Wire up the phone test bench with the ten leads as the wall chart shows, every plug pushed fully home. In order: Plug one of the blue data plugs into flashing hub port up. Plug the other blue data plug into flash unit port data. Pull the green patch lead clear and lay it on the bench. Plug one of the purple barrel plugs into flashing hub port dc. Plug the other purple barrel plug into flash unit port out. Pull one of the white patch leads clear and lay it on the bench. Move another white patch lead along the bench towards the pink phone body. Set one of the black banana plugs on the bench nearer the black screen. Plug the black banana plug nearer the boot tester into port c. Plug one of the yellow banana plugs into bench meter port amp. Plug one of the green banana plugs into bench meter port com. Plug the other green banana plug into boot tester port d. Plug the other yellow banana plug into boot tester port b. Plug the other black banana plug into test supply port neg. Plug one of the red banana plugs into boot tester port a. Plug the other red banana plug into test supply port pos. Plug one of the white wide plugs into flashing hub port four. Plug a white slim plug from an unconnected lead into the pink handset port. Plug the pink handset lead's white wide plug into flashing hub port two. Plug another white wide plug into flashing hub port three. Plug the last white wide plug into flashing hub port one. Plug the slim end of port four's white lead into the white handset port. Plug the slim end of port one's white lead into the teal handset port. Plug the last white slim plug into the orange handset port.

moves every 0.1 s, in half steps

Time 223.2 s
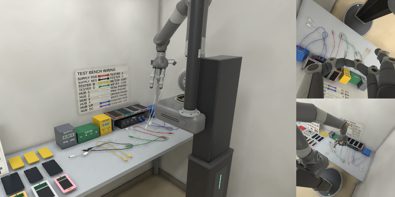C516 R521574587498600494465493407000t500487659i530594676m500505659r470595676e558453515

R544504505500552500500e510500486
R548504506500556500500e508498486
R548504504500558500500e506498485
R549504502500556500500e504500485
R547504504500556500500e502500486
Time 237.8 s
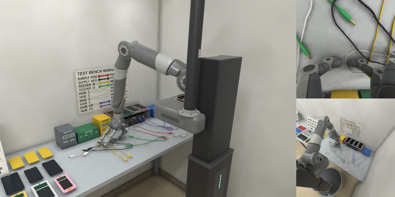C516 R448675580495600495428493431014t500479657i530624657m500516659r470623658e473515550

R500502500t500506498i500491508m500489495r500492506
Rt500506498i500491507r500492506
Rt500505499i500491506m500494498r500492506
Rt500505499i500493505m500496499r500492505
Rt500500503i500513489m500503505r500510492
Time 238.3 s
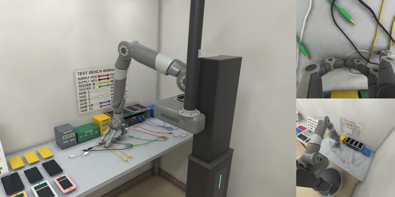C516 R447675579495600495428493431000t500485655i530610669m500506655r470614665e473515551

Rt500503503m500501505
Rt500504502m500499504
Rt500504501m500497502
Rt500505500m500496501
Rt500505499
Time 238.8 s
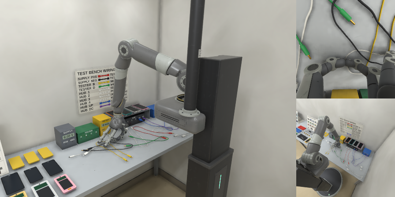C516 R448675580495600495428493431000t500487659i530619662m500506660r470625657e473515551

Rt500506499
hold
Rt500506499
hold
Rt500506498
Rt500503497m500497498
Rt500505496i500503498m500492496r500495504
Rt500508494i500498501m500488493r500493506
Rt500509494i500494504m500487493r500493506
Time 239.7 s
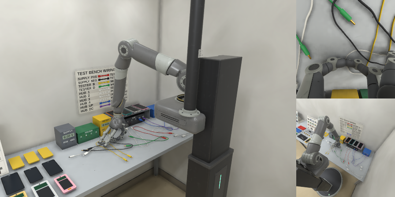C516 R448675580495600495428493431000t500489659i530618662m500507660r470620661e473515551

R503494503t500513492i500492506m500481488r500492506
R508482508t500515490i500492505m500478485r500492506
R516474517i500492505r500492506
R527474522i500492505r500492505e525474523
R531478525498500501500i500492505m500478486r500492505e529476530
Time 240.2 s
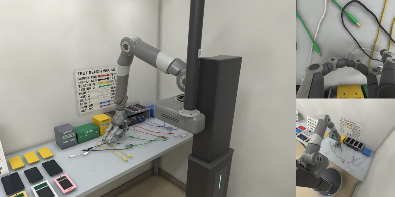C516 R452669583495600495428493431000t500490658i530606671m500506659r470607670e477511553

R532480527i500492505r500493504e525482525
R533482525i500492504r500493504e523484523
R532484527t500513492m500481488
R530486526r500496502
R529486524t500512492i500498501m500482488r500497501
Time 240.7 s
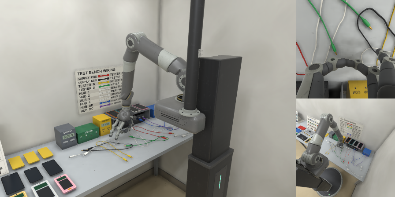C516 R461665591494600494428492431000t500490658i530597675m500506659r470599675e483506559

R519490513t500508494i500492504m500487492r500493503
Rt500505496i500491504m500492495r500491504
Rt500501498i500491504m500498498r500491504
Rt500500498i500500499m500500499r500497501
Rt500500498i500509496m500500499r500507497
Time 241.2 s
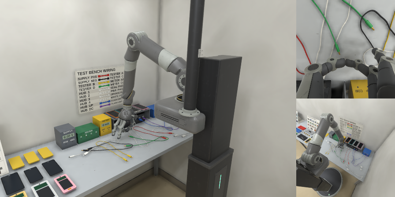C516 R463664592494600494428492431000t500488658i530589679m500508659r470590678e485505560

R495500497500498500500t500498499i500514493m500502500r500512494
R486502490500494500500t500494500i500517491m500507501r500520489
R474502479500488500500t500490500i500522487m500511501r500522487
R464502470502484499500i500521486m500510501r500519487
R459504467502482499500t500495500i500516488m500506500r500514489
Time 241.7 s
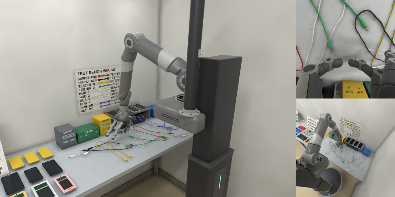C516 R456665587495600495436493424016t500479657i530618662m500519660r470618663e481506556

R458504464502480499500m500502500r500505495
R462510470502482499500t500500501
R469518475502484501500t500501501m500499500r500505496
R480530482500488500500e487526501
R490538491500492500500t500501500e489532510
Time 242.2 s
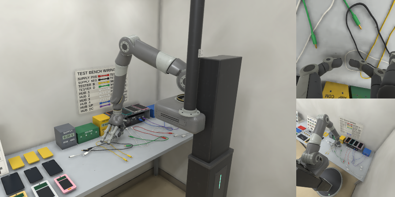C516 R448670580497600495448494415017t500479658i530624657m500519660r470621660e475510550

R497538497m500499500r500504496e491530510
R498530499t500501500m500499500r500503497e495524511
R500518500m500499500r500503497e498514508
Rr500505496e501504504
hold
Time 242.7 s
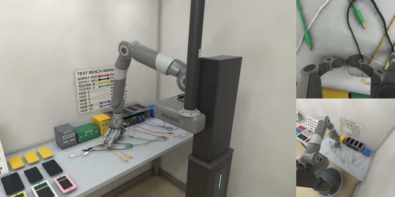C516 R448675580497600496448495415014t500480657i530624657m500518660r470623659e473516551

Rt500500501m500499500r500502498
Rt500503501m500495500
hold
Rt500504501m500495500
Rt500503501m500495500
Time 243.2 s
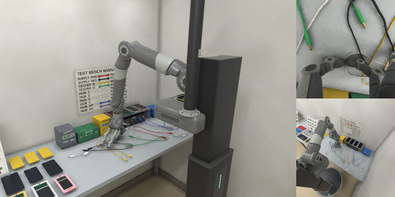C516 R448675580497600496448495415005t500484657i530624657m500513660r470625657e474516551

Rt500503501m500495500
Rt500503501m500495500
Rt500503501
Rt500504501
Rm500495500
